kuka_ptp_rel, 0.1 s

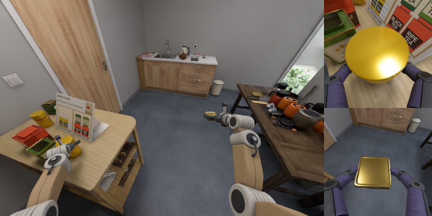R joints 26 -5 17 93 -10 -63 82, 611 -325 1103, 82 1 -58, 1 -100 0, 65, tips 0 -50 146, 0 32 147. L joints 17 13 20 65 15 -38 98, 497 604 936, 55 53 -64, 69 -73 0, 78, tips 0 48 146, 0 -47 146. Torso joints 683. Base. Head 0 38. Camera 102 1 1565, 79 0 -62, 0 -100 0

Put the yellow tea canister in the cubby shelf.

R: GRIP(49.7)
L: PTP_REL {A1 -0.12, A2 -0.04, A3 0.02, A4 0.29, A5 0.03, A6 -0.16, A7 -0.03}
L: GRIP(59.9)
L: SET_thumb({thumb_x 0.0, thumb_y -7.8, thumb_z -2.0})
L: SET_index({index_x 0.0, index_y 10.2, index_z -4.0})
